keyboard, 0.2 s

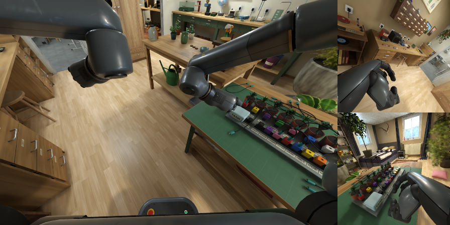R 255 333 362, 50 72 49, 73 -4 -69, 5, tips 17 31 107, 25 62 109, 6 44 75, -13 40 66. L -253 182 372, -21 40 89, 90 -27 33, 5, tips 17 -31 108, 25 -61 109, 6 -44 75, -13 -40 66. Base. Head -1 47. Camera 525, 0 74 68, 100 0 0

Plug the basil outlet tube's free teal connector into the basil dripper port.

R> d9 f36 s14 k13 e10 j11 x1 L> x1
